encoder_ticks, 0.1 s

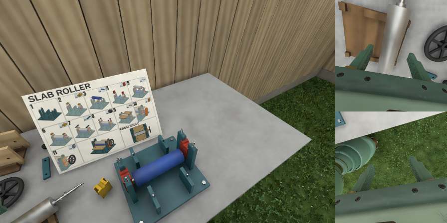R joints 106 93 -76 125 -129 138 -41, 321 -423 303, 1 1 -100, 39 -92 0, 76. L joints 92 97 -109 134 97 -85 13, 283 402 89, 0 0 -100, 79 62 0, 76. Torso joints 325. Base. Head -6 43. Camera 154 -8 566, 73 -7 -68, -10 -100 0
3255,3101,1185,3471,575,3624,1577,76,3093,3147,804,3572,3155,1078,2193,76,325,0,0,2048,1985,2538

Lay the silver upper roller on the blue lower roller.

3255,3101,1185,3470,575,3623,1577,76,3050,3107,762,3538,3066,1167,2189,76,325,0,0,2048,1985,2538
